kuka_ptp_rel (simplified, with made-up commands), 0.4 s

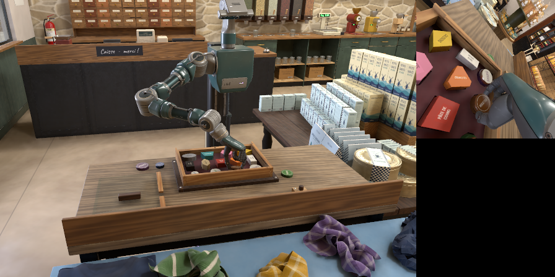R joints 54 55 -67 104 81 -49 -40, 530 -126 50, 22 -4 -97, 25 97 2, 23, tips 15 19 124, 16 72 125, 6 43 67, -9 40 59, -21 40 53. Torso joints 743. Base. Camera 1646 -576 699, -88 26 -40, 28 96 1

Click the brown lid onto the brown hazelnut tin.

PTP_REL {A1 4.46, A2 -3.05, A3 -1.19, A4 -7.34, A5 11.00, A6 -7.61, A7 -2.61}
GRIP(8.2)
SET_middle({middle_x 0.0, middle_y 0.5, middle_z -2.3})
SET_ring({ring_x -0.4, ring_y 0.8, ring_z -0.9})
SET_little({little_x -0.3, little_y 0.8, little_z -0.9})
